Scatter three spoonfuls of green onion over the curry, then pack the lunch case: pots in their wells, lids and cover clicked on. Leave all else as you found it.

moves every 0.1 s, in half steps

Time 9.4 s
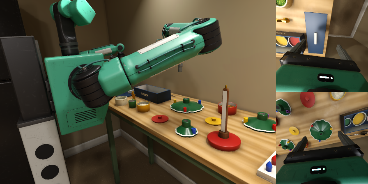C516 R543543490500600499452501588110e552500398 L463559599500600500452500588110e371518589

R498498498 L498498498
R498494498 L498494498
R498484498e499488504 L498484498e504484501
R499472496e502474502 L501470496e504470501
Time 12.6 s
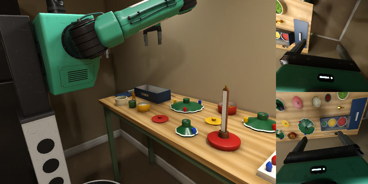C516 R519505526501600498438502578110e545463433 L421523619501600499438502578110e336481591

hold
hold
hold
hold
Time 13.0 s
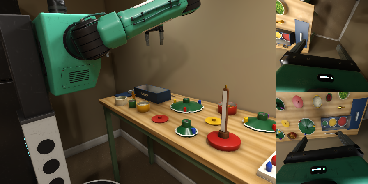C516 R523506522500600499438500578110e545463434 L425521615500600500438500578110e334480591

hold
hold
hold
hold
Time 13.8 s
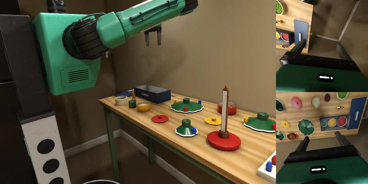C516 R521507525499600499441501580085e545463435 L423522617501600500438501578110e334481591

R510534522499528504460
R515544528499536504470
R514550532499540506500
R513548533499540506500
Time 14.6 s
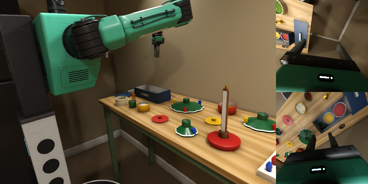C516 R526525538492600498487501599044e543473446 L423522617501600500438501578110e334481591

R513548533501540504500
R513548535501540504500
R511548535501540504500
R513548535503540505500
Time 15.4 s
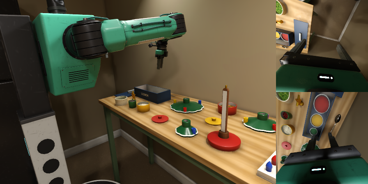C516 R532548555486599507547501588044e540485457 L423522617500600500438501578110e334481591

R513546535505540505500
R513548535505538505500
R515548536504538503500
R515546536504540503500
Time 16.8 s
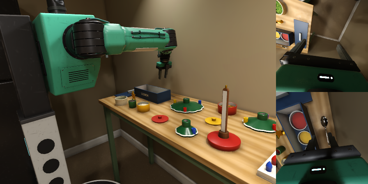C516 R539569572488597521587500549044e532500468 L423522617500600500438501578110e334481591

hold
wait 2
R497496493
R497494493
hold
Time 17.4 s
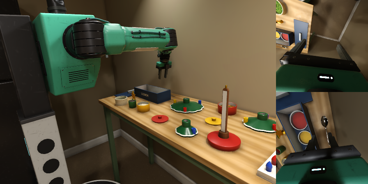C516 R539569571488597521587500549044e532499468 L423522617500600500438501578110e334481591

hold
hold
R503510495504500501503
R510526490509500504500
R521550480514500509500
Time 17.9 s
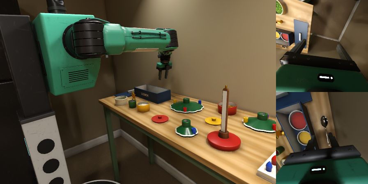C516 R539570571488597522587500549047e533501466 L423522617501600500438501578110e334481591

R528570473520500512500
R532586472524500513500
R530588474524498511500
R518584481517498508500
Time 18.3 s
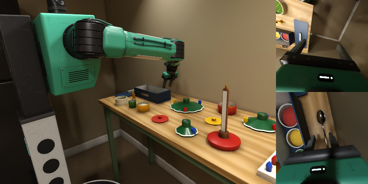C516 R546588566479590538587500549047e538515456 L423522617500600500438501578110e334481591

R508574489507500504500
R501556496
R498534498
R499514496
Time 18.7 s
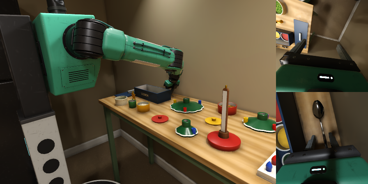C516 R547600565477588541587500549047e535524456 L423522617501600500438501578110e334481591

hold
hold
R501502496500500500471
hold
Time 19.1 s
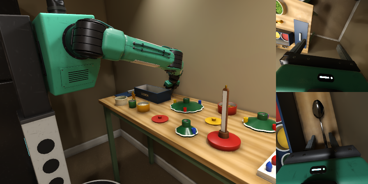C516 R546601565476588541587501549039e535524456 L423522617501600500438501578110e334481591

hold
hold
hold
R504502499
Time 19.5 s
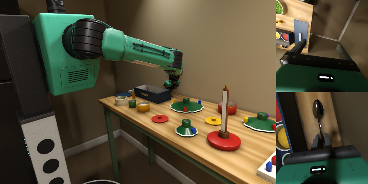C516 R546601565476588541587501550018e535524456 L423522617501600500438501578110e334481591

hold
R504502499
R504504499
R504508499
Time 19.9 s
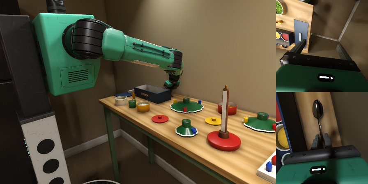C516 R546601565476588541587501550019e535524457 L423522617501600500438501578110e334481591

R504512499500500498481
R504514499
R504514499
hold
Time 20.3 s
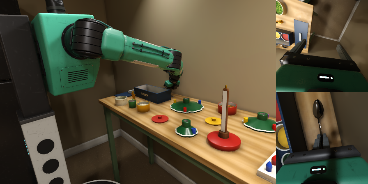C516 R546601565476588541587501550008e535524457 L423521617501600500438501578110e334481591

hold
hold
R502498498
R500480498
R491444494498498498500
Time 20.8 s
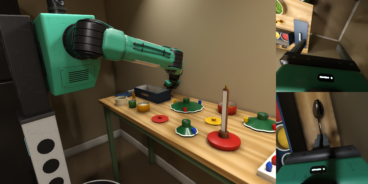C516 R547599565477588541587500550008e536523456 L423522618500600500438501578110e334481591

R478410489498494498500
R461396482496490497500e528434483
R447404479493486496500e520432492
R430426473489480494500
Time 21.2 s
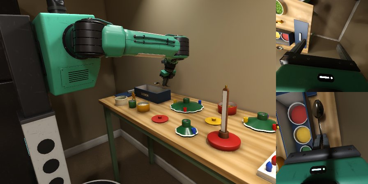C516 R538579562477591535583499556008e542510451 L423521617501600500438501578110e334481591

R413448467487474493500
R401466463488470491500
R398476460486470489500
R396484460486470487500
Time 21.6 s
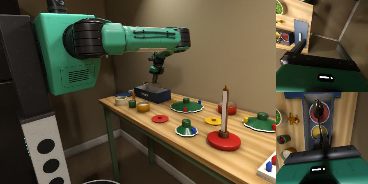C516 R518573555478595522569499572008e543501451 L423522617500600500438501578110e334481591

R398484462488470487500
R398484462488470487500
R400486463488470487500
R400490463491470486500
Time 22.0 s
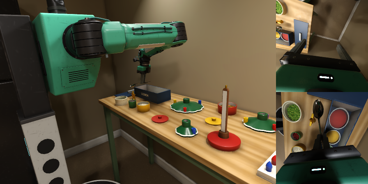C516 R497570547484598509552500586008e540494457 L423522617500600500438501578110e334481591

R398498460491468486500e471474543
R398500462493470484500e466470546
R400504463493470484500
R405506466493472484500
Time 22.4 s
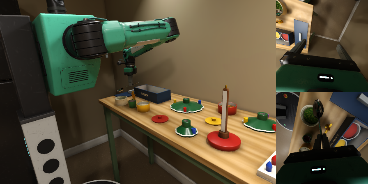C516 R476571540495600502531500595008e534488466 L423522617500600500438501578110e334481591

R415506468495474487500
R436504474498480489500
R459500483499486494500
R481500492
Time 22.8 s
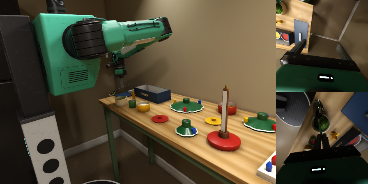C516 R464572536502600500518500598008e526486474 L423522617501600500438501578110e334481591

R495498495
hold
hold
hold
R509502496
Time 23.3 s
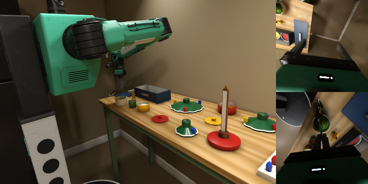C516 R464572536502600500518500598008e526486474 L423522617500600500438501578110e334481591

R522508494
R537518491
R545524489
R535526491
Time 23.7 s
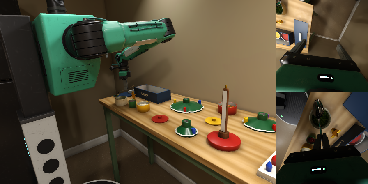C516 R471576534502600500519500598008e530488471 L423522617500600500438501578110e334481591

R517522495
R505512497500500498500
hold
R500490498499500494500
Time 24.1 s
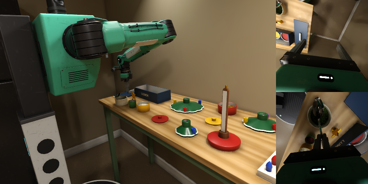C516 R473578534502600500518500598008e530490470 L423522617501600500438501578110e334481591

R503480496498500489500
R503466496496500479500
R505456495494500470500
R505458495493500466500
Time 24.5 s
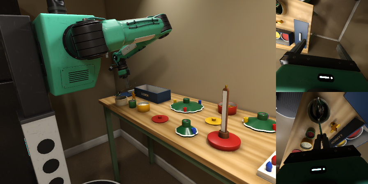C516 R474571534519598496518500598008e526483474 L423522617500600500438501578110e334481591

R507464495493500464500
R509466496494500462500
R509468496494500462500
R507480497494500462500
